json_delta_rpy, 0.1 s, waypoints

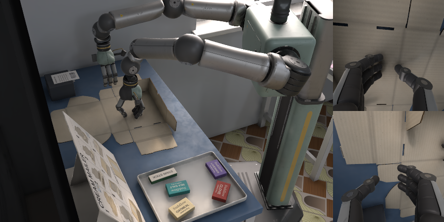R 711 -192 865, -5 18 -98, -31 93 19, 40, tips 0 -30 145, 23 28 147, 0 28 147, -23 28 146. L 614 1 821, 5 1 -100, 97 26 5, 26, tips 0 23 145, 23 -20 146, 0 -21 146, -23 -21 147. Base. Camera 574 1243 1820, -7 -78 -62, -100 8 1

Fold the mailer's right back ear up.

{"right": {"position": {"x": -14.1, "y": -14.0, "z": -1.4}, "rotation": {"roll": -0.2, "pitch": 0.2, "yaw": -1.7}, "thumb": {"thumb_x": 0.0, "thumb_y": -0.1, "thumb_z": 0.1}, "index": {"index_x": 0.0, "index_y": 0.7, "index_z": -0.9}, "middle": {"middle_x": 0.0, "middle_y": 0.5, "middle_z": -0.8}, "ring": {"ring_x": 0.0, "ring_y": 0.0, "ring_z": -0.1}}, "left": {"position": {"x": -9.7, "y": -9.8, "z": -11.9}, "rotation": {"roll": 0.3, "pitch": -0.5, "yaw": -1.1}, "grip": 0.23, "thumb": {"thumb_x": 0.0, "thumb_y": -0.2, "thumb_z": 0.7}, "index": {"index_x": 0.0, "index_y": -9.7, "index_z": 2.5}, "middle": {"middle_x": 0.0, "middle_y": -2.3, "middle_z": 1.1}, "ring": {"ring_x": 0.0, "ring_y": 3.9, "ring_z": 0.4}}, "base": {"forward": 10.2, "left": -6.5, "turn_left": 1.5}}
